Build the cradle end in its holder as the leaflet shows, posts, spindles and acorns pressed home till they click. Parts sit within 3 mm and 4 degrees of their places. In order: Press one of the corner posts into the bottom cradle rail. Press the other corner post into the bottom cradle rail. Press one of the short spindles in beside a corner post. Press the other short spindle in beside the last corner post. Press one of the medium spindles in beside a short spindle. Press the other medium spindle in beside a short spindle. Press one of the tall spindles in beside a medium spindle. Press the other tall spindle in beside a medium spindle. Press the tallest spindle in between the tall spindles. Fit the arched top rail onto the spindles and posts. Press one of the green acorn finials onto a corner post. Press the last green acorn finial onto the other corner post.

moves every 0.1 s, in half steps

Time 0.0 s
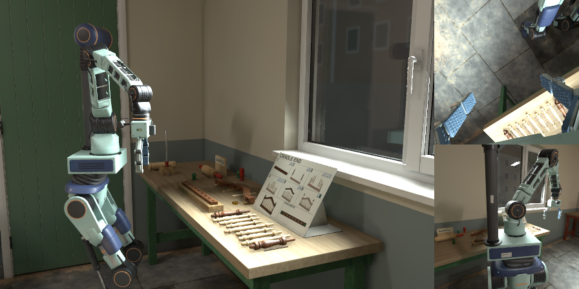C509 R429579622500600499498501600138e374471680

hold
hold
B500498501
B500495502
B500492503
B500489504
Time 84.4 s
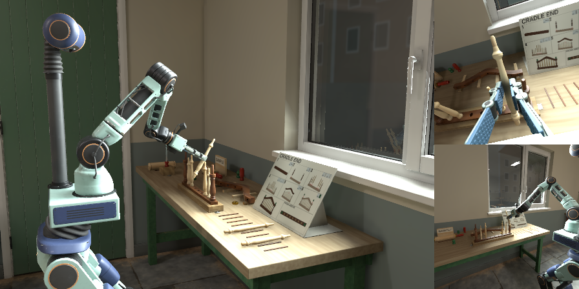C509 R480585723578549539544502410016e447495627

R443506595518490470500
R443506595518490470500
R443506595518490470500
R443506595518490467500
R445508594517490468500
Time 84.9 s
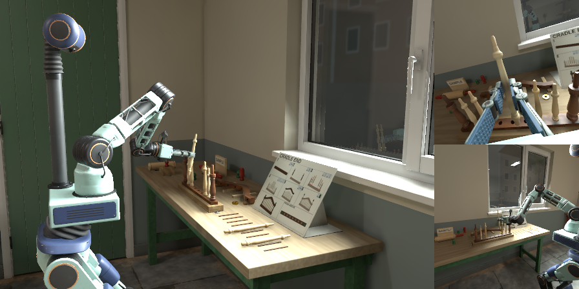C509 R464587749584517552552502415016e442513656

R452516591516490471500
R476536580512492477500
R503556567509494484500
R527570549
R538572532
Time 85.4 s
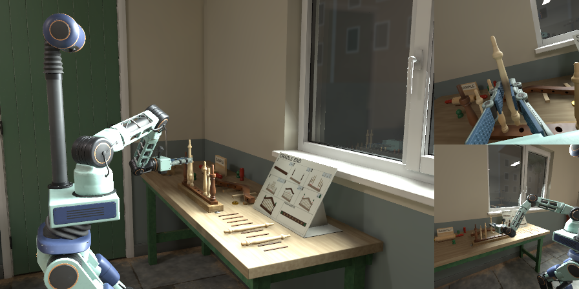C509 R462599768583499556556500417016e434536674

R537562521
R531548515498498501500
R520526507
hold
hold
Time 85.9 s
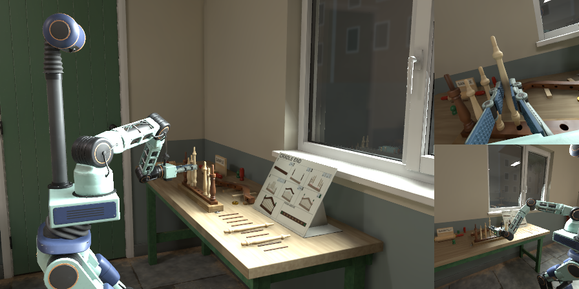C509 R467608771582499557557500418016e435545675

hold
hold
hold
R502506499
R502512499502500499500
R502512499
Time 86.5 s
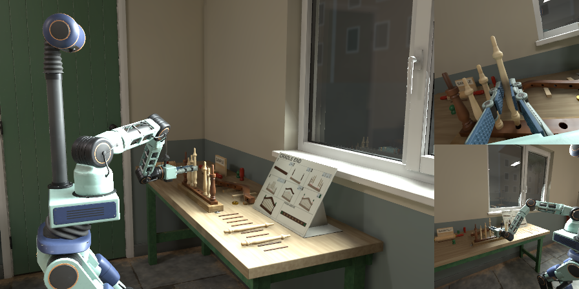C509 R468609770582499557557500418016e435546675

R500510500
R500510500
R500512500
R500518500
R500522500
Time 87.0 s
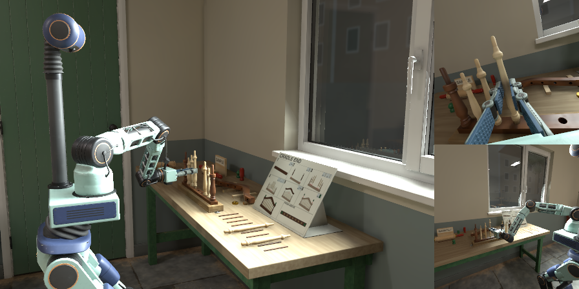C509 R468613770582499557557500418016e434549676

R500524500
R500524500
R500526500
R497532499
R497532499
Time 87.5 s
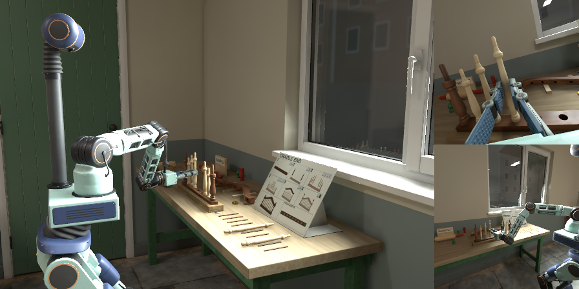C509 R468615770582495557557501418016e433553677

hold
hold
R500516500
R500504500495500507513
R500502500
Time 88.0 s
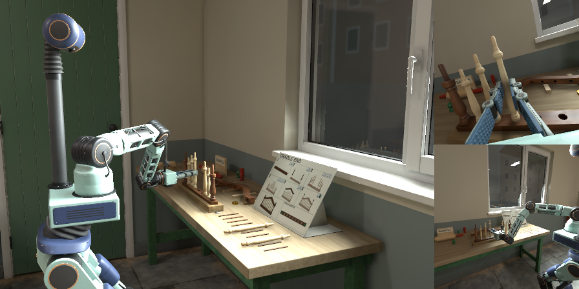C509 R468615770582498557557501418019e434552677

R500502500
R500496500498500501500
R496498497
R484496488498500501500
R469492474497500504500
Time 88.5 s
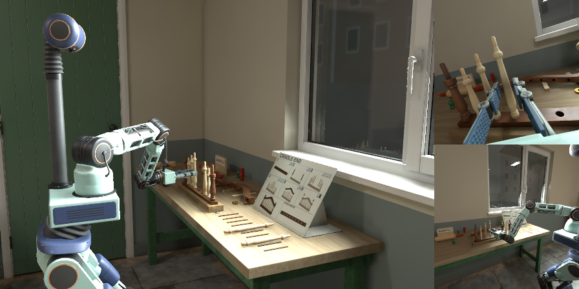C509 R465615768582500557557500418030e434550676

R465492449494502510500
R473494426491502516500
R503498409488504523500
R530504401487504526500
R542508399485504527500e557430430
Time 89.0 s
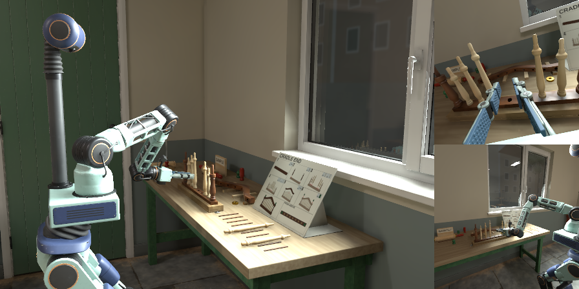C509 R465615746581521555556502417030e444535667

R545508400485506527500
R543508401485506527500
R545510400485506527500
R545508400485504527500
R545508400485504527500
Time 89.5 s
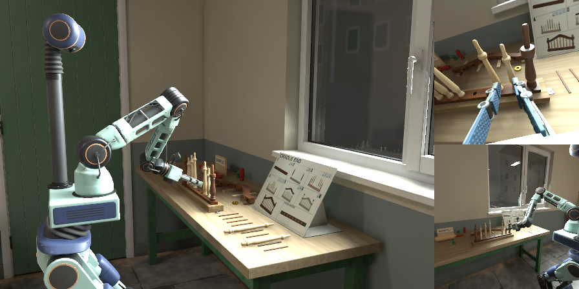C509 R476617719574547547552504415030e457518643

R545508400485504527500
R549510402487504526500
R551510406487504526500
R553512406486504524500
R556510407486504524500
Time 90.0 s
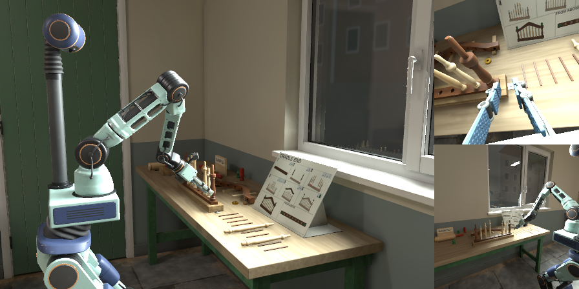C509 R490620693562569538548505412030e459503616

R559512408486504524500
R561512412488504523500
R564514412488502523500
R562514413486502524500
R557512418488504523500
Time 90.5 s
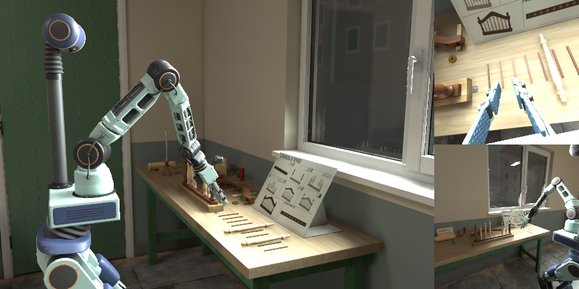C509 R506623668545585526544504410030e452493603

R548508434491502516500
R537504452492502511500e490494515
R532504462493502508500e514510476
R531506458494502510500e533524443
R542510443490502515500
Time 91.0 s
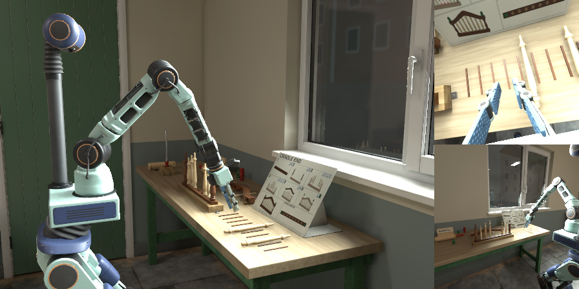C509 R517625654536591520542503409030e452493600

R554512424488502520500
R561514416489502522500
R562514413489502522500
R561512416488500520500
R564512412487502521500
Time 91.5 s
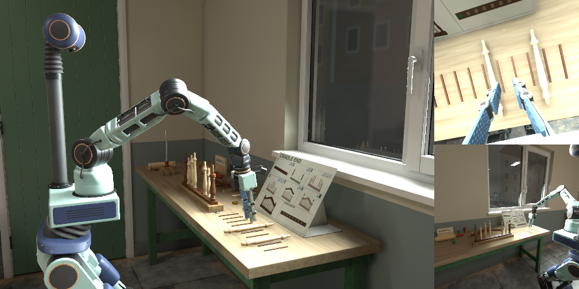C509 R533628631516598509540502408030e464511579

R558512420488502520500
R553512427489502517500
R547510435490502515500
R538508449491502512500
R522506470
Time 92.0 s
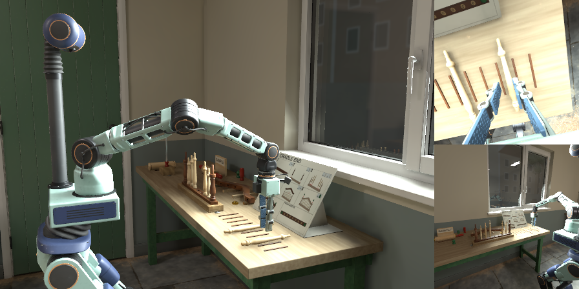C509 R546631613500600501538500407030e472527577

R508502489498500501500
hold
hold
R501514502
R499528503
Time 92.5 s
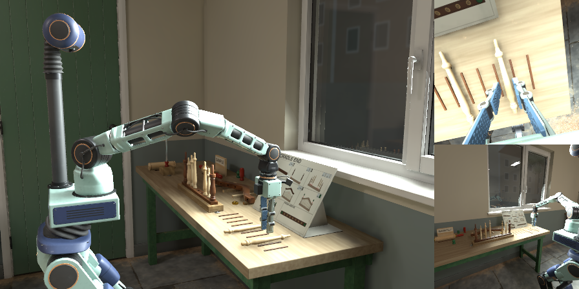C509 R546633613500600500538500407030e473528578

R499534503
R498528501
R500524500
R500522500
R500520500
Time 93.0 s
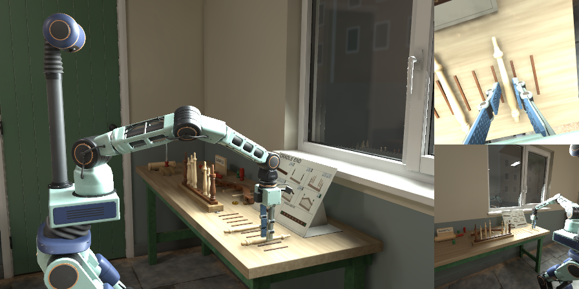C509 R546640613500600500538500407030e474532578

R500518500
R500512500
hold
hold
R502500499498500501470
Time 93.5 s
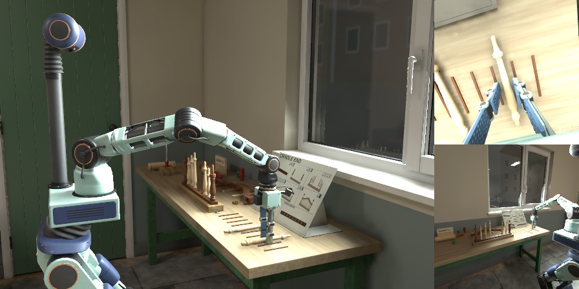C509 R546642613500600500538500407029e474534578

hold
R500500500500500500500
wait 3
R500500500
hold
hold
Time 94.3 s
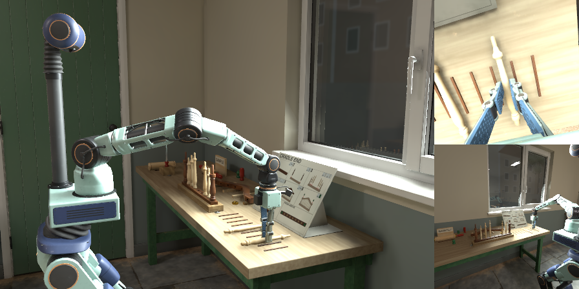C509 R546642613500600500538500407016e475534579

R500480500502500495500
R498456501505500488500
R489432509508500482500
R479422523512500475500
R463434548512500473500
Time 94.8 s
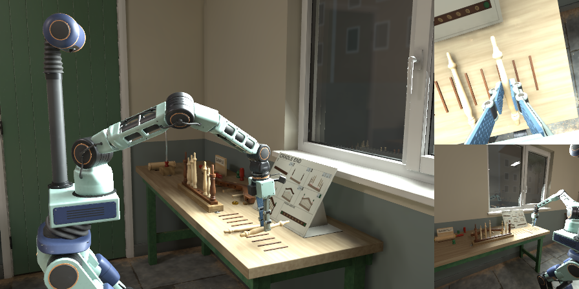C509 R544629616514599505538499407016e467518573

R446454568513500470500
R439468580513500470500
R438470578512500473500
R455480555508500482500
R474490532506500490500
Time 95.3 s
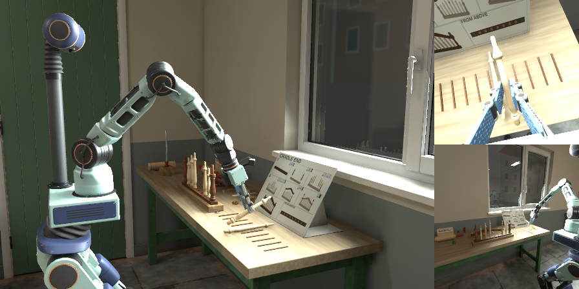C509 R529619634540591515537499407016e452495585

R486494519504500495500
R486494519504500495500
R486494519503500494500
R487492518502500492500
R486490519502500492500e473478558
